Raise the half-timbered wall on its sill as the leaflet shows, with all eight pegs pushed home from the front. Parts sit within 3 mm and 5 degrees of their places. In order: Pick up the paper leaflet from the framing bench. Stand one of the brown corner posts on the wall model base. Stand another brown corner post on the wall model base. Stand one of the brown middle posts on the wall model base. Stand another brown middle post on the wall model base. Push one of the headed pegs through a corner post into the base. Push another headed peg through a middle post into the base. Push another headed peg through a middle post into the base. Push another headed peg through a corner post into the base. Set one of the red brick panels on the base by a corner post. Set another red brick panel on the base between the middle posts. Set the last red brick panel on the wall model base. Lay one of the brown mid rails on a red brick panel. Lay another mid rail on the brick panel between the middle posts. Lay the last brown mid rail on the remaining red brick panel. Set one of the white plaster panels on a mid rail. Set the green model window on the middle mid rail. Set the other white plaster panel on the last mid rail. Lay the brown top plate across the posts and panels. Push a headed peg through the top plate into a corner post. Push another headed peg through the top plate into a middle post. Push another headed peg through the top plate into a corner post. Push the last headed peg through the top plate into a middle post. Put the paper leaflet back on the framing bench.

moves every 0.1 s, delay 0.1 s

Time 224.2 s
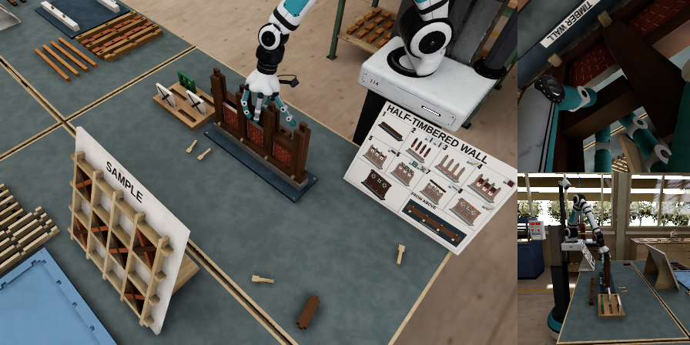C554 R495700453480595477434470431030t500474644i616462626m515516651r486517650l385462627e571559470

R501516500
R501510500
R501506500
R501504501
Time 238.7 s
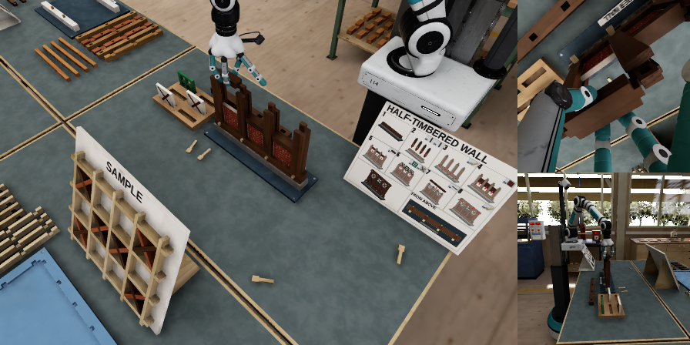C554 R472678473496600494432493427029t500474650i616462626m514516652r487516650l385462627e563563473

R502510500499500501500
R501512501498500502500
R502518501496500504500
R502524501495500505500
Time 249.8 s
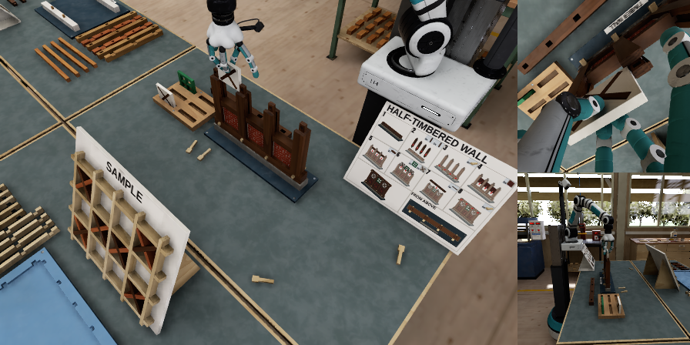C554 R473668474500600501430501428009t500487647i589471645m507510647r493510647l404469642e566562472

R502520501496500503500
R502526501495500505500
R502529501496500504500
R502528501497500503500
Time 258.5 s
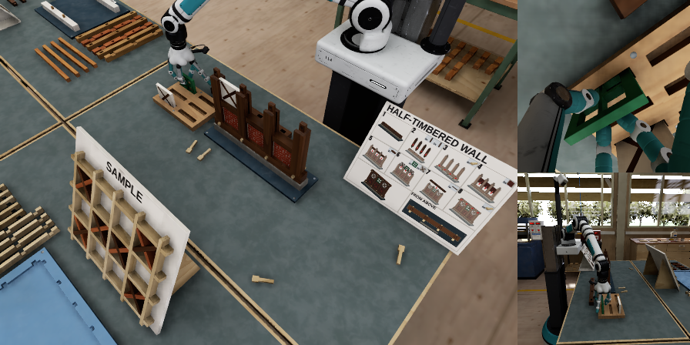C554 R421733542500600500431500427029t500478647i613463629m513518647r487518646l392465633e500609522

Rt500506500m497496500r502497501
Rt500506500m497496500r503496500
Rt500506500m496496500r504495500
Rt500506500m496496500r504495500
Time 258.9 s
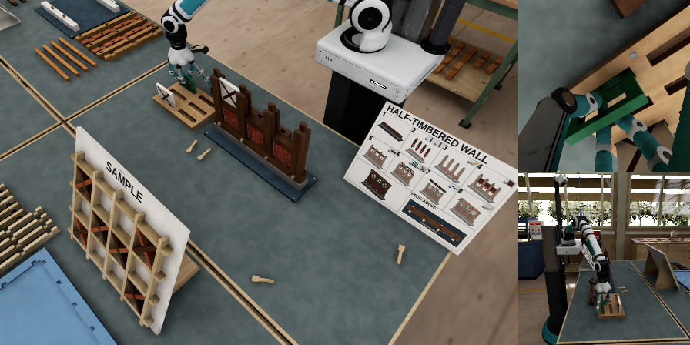C554 R421733542500600500431500427019t500484647i613463629m511515647r489515647l389464631e500609522

Rt500506500m496495500r503495500
Rt500506499m497495499r504494499
Rm497495499r504494499
Rt500504498m498497498r502497498
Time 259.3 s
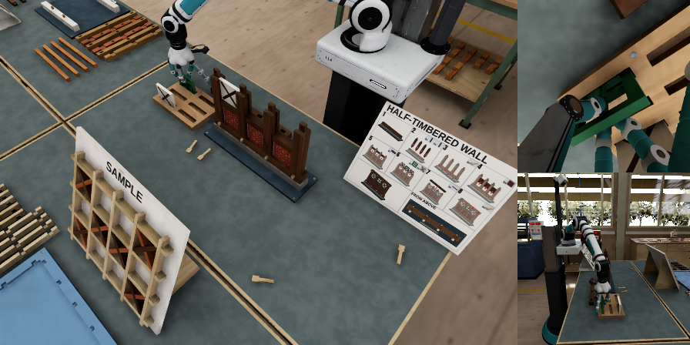C554 R421733542500600500431500427009t500489648i613463629m508511648r492511648l388464630e500609522

Rt500508495i497501503m496494496r504495495l501500501
Rt500512492i494502505m494492493r506492493l504501504
Ri494502505l507502506
R501490500i494502505m494492494r507492494l507502506
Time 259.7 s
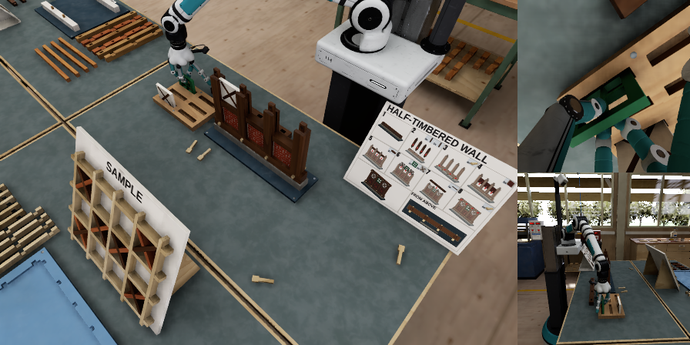C554 R421733542500600500431500427007t500491646i609464632m507510647r492510647l391465633e500609522

R501474500i494502505l506502505
R501458500i494502504l505502504
R502448500i494502504l504501503
R503446492500501499500i494502504
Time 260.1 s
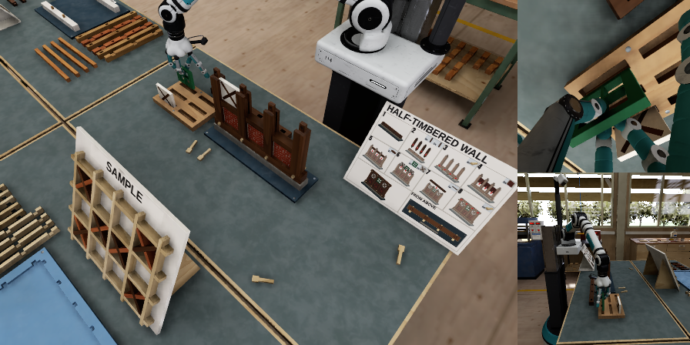C554 R420720542499600500431499427007t500491646i602467638m507510646r493510647l398467638e502602521

R506452477499503498500i494502504
R507458463498505499500i493502504
R507463457498506499500i493502504m493492495
R508465454498505499500i494502503
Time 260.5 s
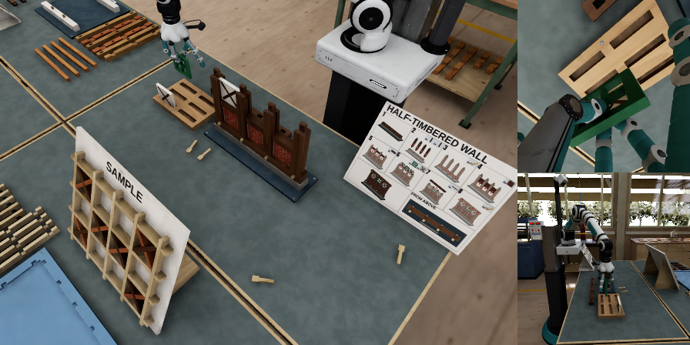C554 R422700531500600498427499431007t500491646i594469642m507510646r493510647l400467640e509589516

R509466453498505500500
R511467453498505500500
R515468453498505500500
R520470454498503500500
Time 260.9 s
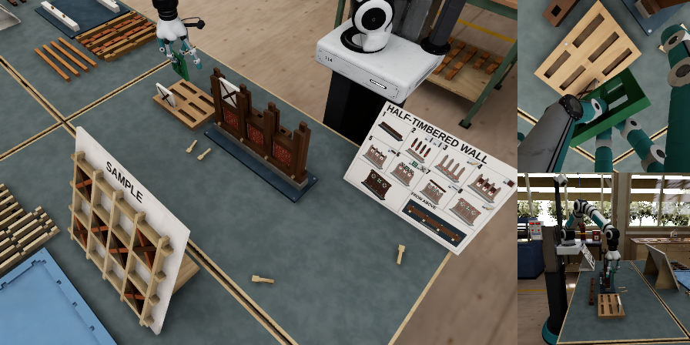C554 R426686510500600496422498437007t500491646i590470645m507510647r493510647l400467640e516578507

R525471456499502500500
R530472458500500500500
R535473461501498500500
R539475464501497500500
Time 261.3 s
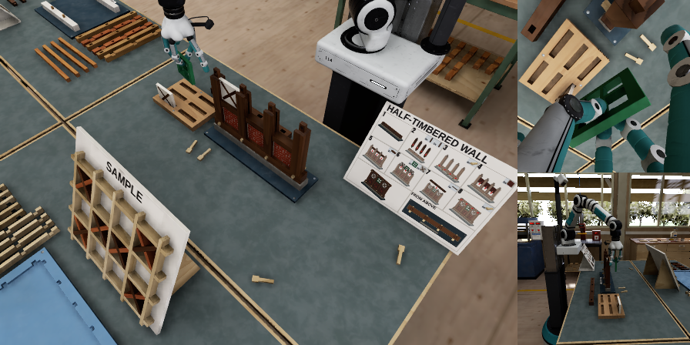C554 R437674491499600496421497439007t500491646i590470645m507510647r493510647l400467640e527567499

R542476466501496500500
R544478468501495500500
R546480469501495500500
R546481469501496500500
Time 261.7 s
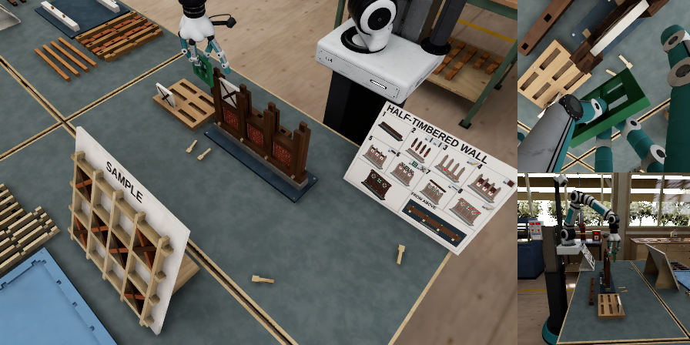C554 R455664476498600498425497434007t500491646i590470645m507510647r493510647l400467640e544557494

R546482470501496499500
R547483471500496499500
R549485471500497499500
R548488474500497499500
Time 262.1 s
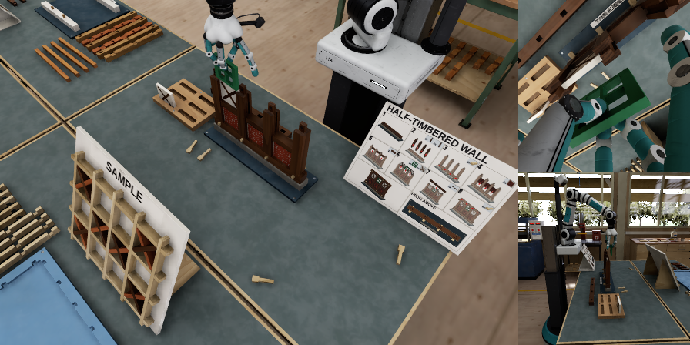C554 R476656462498600499429498430007t500491646i590470645m507510647r493510647l400467640e561551494

R544492479
R535497486500498498500
R524503493
R513508497
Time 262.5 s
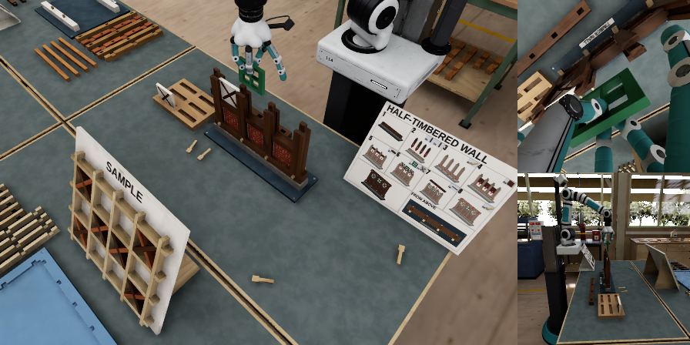C554 R493654453499600500431499427007t500491646i590470645m507510647r493510647l400467640e574549497

R504509499
R500507500
hold
hold
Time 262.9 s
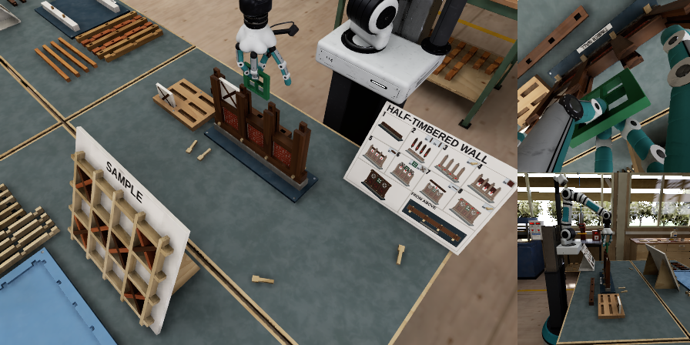C554 R495658453500600500431500427007t500491646i590470645m507510647r493510647l400467640e575549497

Rt500510494m492492494r507492494
hold
hold
hold
R499500502
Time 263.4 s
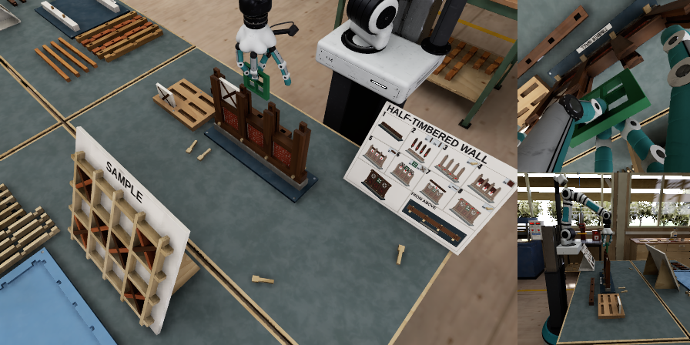C554 R495658453500600500431500427007t500491646i590470645m507510647r493510647l400467640e575549497

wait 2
R500499501
hold
R500500501
R502506503500499500500
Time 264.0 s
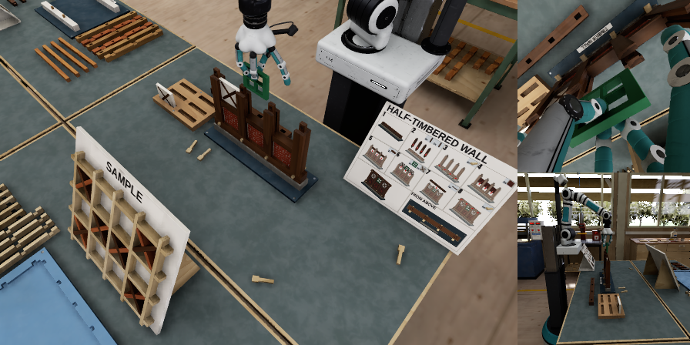C554 R495658453500600500431500427007t500491646i590470645m507510647r493510647l400467640e574549497

R504513504499499501500
R503517503499499501500
R501516502
R500513501
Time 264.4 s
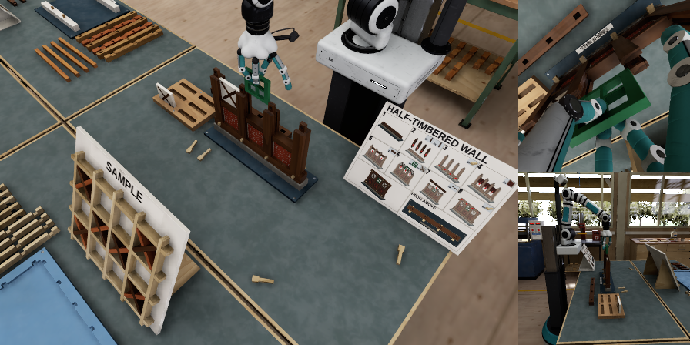C554 R496664454499600499432498426007t500491646i590470645m507510647r493510647l400467640e574549497

R500510501
R500508501
R500509501499500501500
R500513501
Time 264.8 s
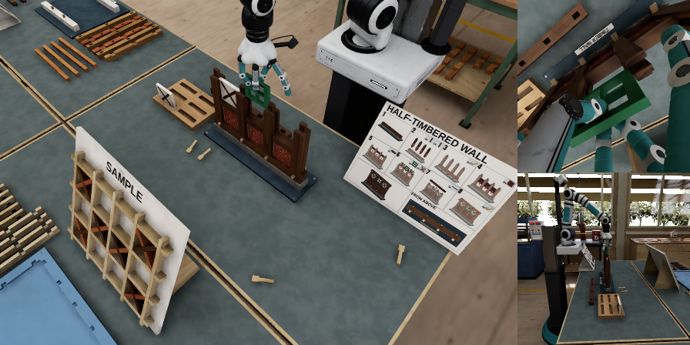C554 R496668454499600499432498426007t500491646i590470645m507510647r493510647l400467640e571550495

R501517502498500501500
R501523501497500502500
R500527501497500503500
R500527502498500503500
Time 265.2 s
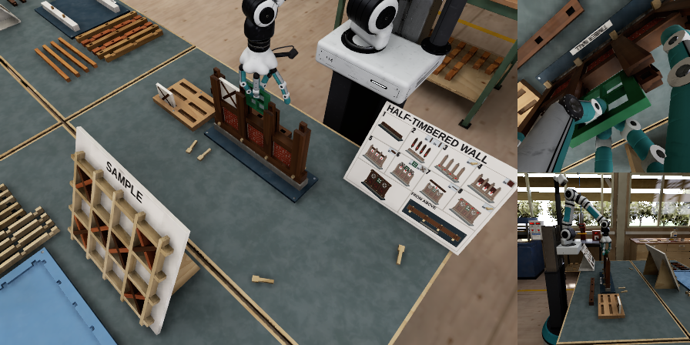C554 R496677454496600496433494426007t500491646i590470645m507510647r493510647l400467640e568550494

R501523502498500502500
R501516501498500502500
R500510501
R500506501t500509495r508492494
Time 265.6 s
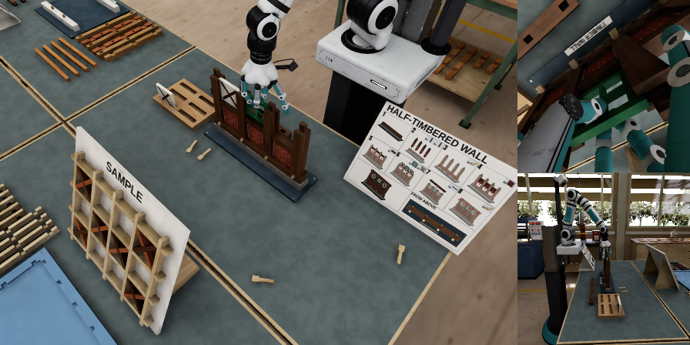C554 R496686454493600493433491427007t500491646i590470645m507510647r492510647l400467640e563551491

R500504501499500501500
hold
hold
hold
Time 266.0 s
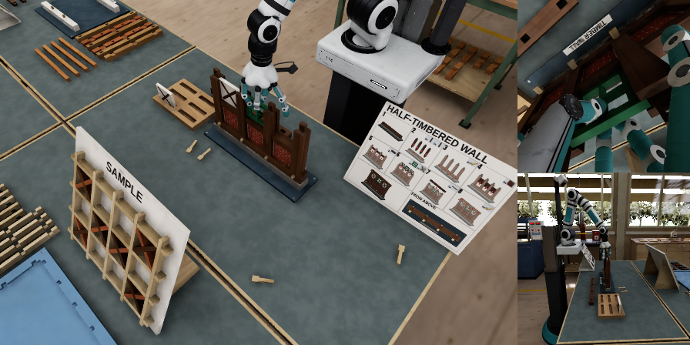C554 R496688454493599493433489427008t500490647i590470645m507511647r492511647l400467640e562552491

Rt500505498m496496497r504496497
Rt500501500m500499500r500499500
Rt500499500m500501500r500501500
Rm500501500r500501500
Rt500499499m500501499r500501499
Rt500499499m501501499r499501499
Rt500495499i501500499m503504499r497504499l499500499
Rt500490500i511496494m505506500r495506500l494498495
Ri513496492l491497493
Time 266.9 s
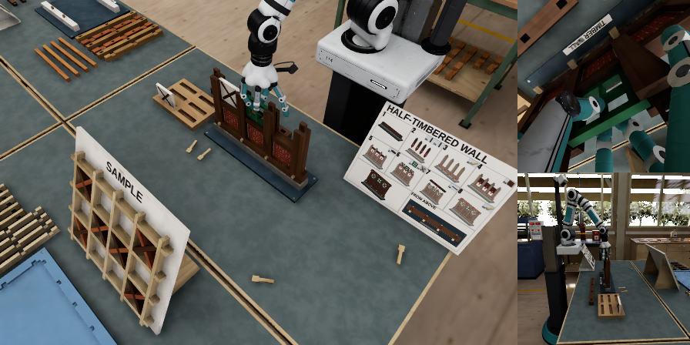C554 R496688454493599492433489427013t500487646i590471645m508513646r491513646l400467640e562552491

Ri517495489l492497493
Ri513496490r499501500l494498495
Ri510497493l496499497
R500491501l495499496
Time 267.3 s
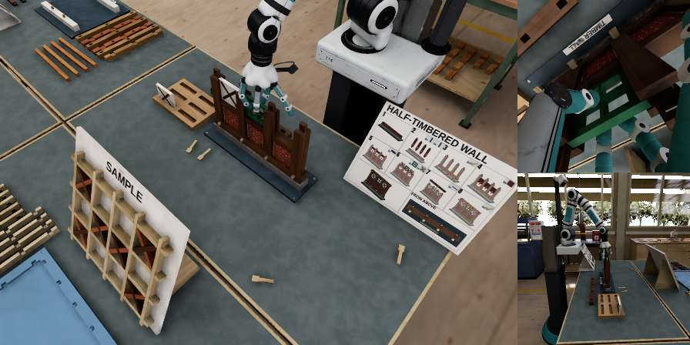C554 R496688454493599492433489427028t500478646i607465634m513518647r487518647l395466636e562552491

R500476501i503499498l496499497
R494464500l496499496
R484460498l496499496
R469468498
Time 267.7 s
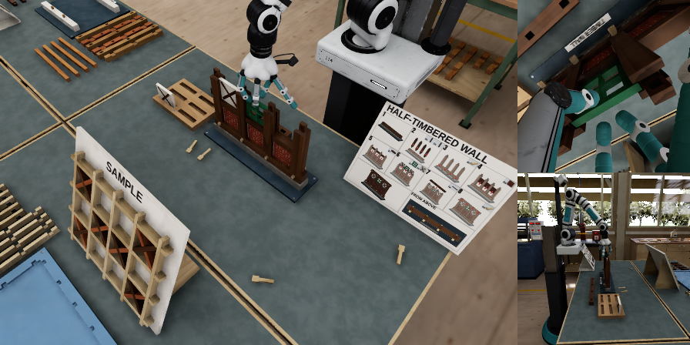C554 R495679454492599492433489427028t500478646i613463629m513518647r487518646l391465633e568550494

R453483500i501500499
R444497506501500498500
R443507513502501497500
R446514519502501498500i502499498
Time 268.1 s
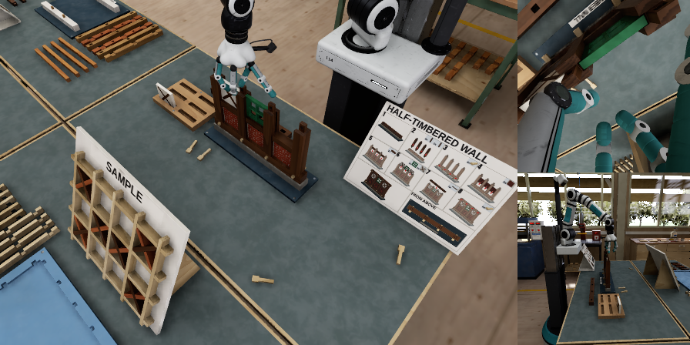C554 R476670454494600493433491427028t500478646i611464631m513518647r487518646l387464629e559552491

R450518524502501498500
R454521527502501498500
R456523529502501498500i501500499
R457525532502500498500
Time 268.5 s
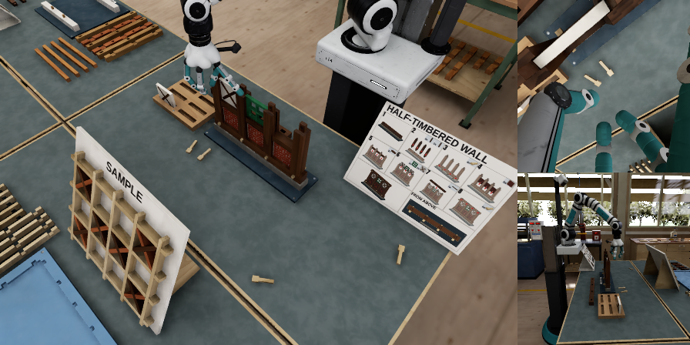C554 R454678464499600496431496427028t500478646i613463629m513518647r487518646l387464629e538561489

R459525533502500498500
R461525534
R463525536501501500500
R464525537501501500500
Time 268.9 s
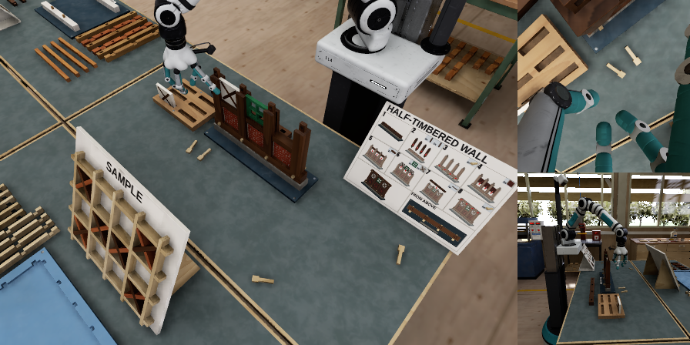C554 R435689478503600498431501428028t500478646i611464631m513518647r487518646l387464629e520574492

R465525538
R466525539501500501500
R468525541
R470525542501500502500
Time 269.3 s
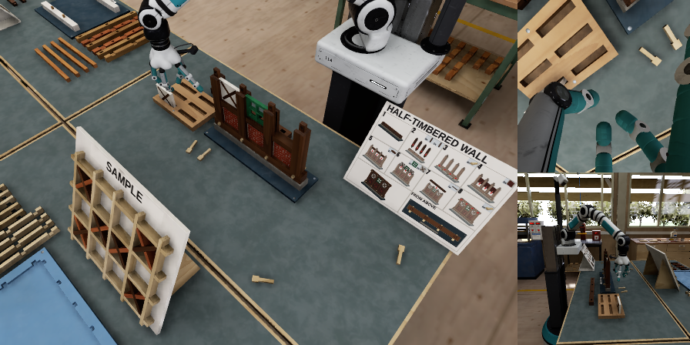C554 R419701495504600499430502428028t500478646i611464631m513518647r487518646l387464629e507589498

R472526542
R475527539500500502500
R480527536500499503500
R486523528
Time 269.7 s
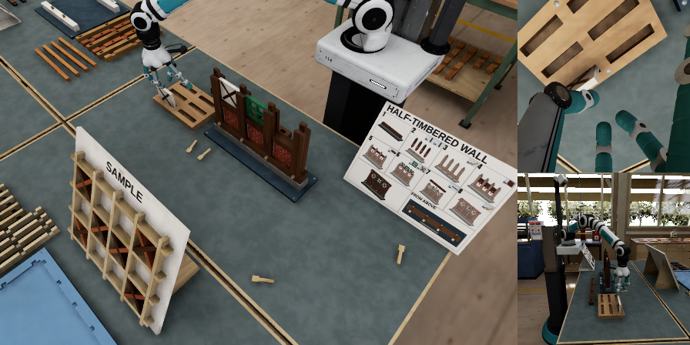C554 R407713513503600499430501428028t500478646i611464631m513518647r487518646l387464629e498608507

R491518519
R495514510
R499510504
R501506501
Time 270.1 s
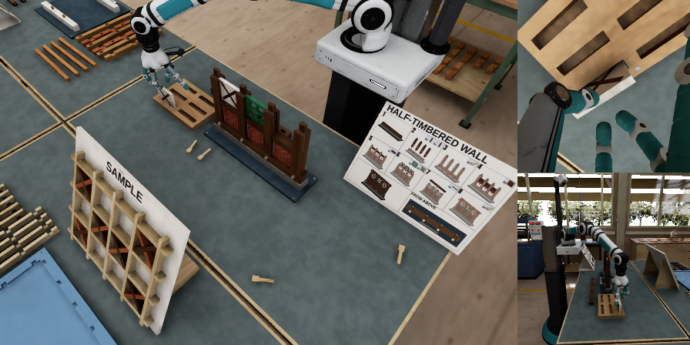C554 R402722522501600500431500428028t500478646i611464631m513518647r487518646l387464629e495620511

R502502500500500501500
hold
hold
hold
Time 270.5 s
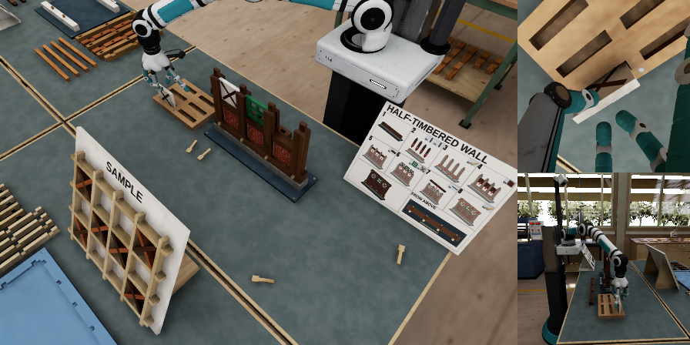C554 R402724523500600500431500428028t500478646i611464631m513518647r487518646l387464629e495621511

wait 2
R502498499
hold
R502498499
hold
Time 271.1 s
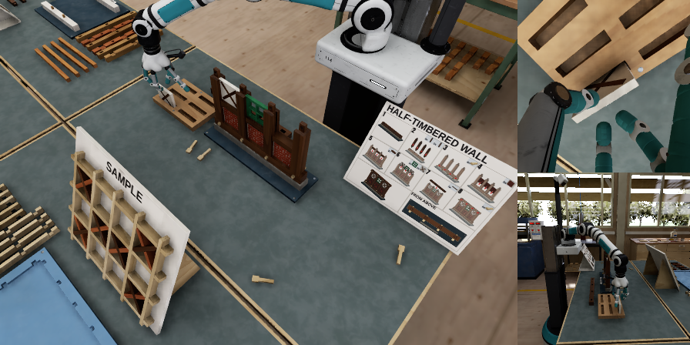C554 R402724522500600500431500428028t500478646i611464631m513518647r487518646l387464629e495620511

hold
R502506501
R502513501
R501516500501500501500
R501514500
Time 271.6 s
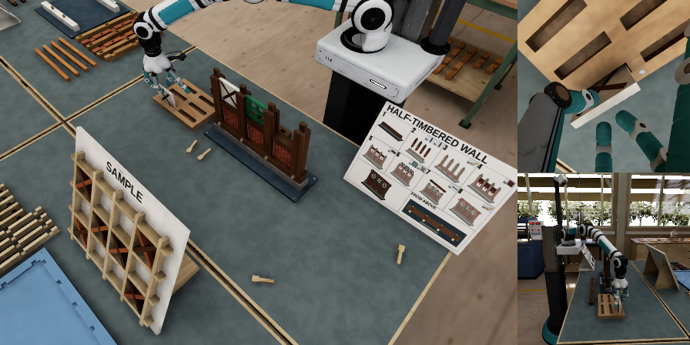C554 R402727523500600500431500428028t500478646i611464631m513518647r487518646l387464629e494622511

R502510500
R502506501
R501502500
hold
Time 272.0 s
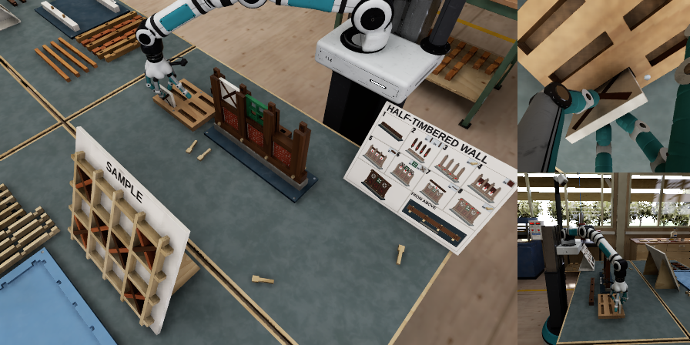C554 R402732523499600501431500428028t500478646i611464631m513518647r487518646l387464629e494625511

hold
hold
Rt500503500m498497500r502497500
Rt500504500m497495500r503496500
Rt500504500
